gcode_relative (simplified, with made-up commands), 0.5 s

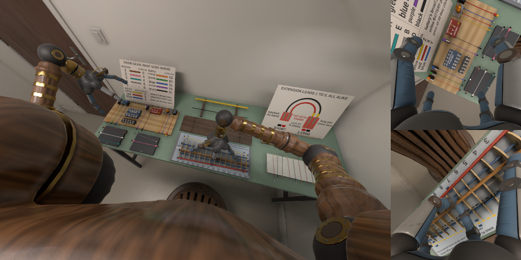R 378 -23 867, -35 0 -94, 94 3 -35, 2, tips 0 -11 179, 138 0 164, 0 11 179, -141 0 162. L 520 633 1063, 21 -27 -94, -37 -91 18, 195, tips 0 110 179, 110 0 179, 0 -110 179, -110 0 179. Base. Camera 100 20 1635, 48 13 -87, 25 -97 0

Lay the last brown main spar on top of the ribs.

T1 G91 G1 X-2.2 Y4.2 Z-5.4 A0.0 B0.0 C0.0 S0.0
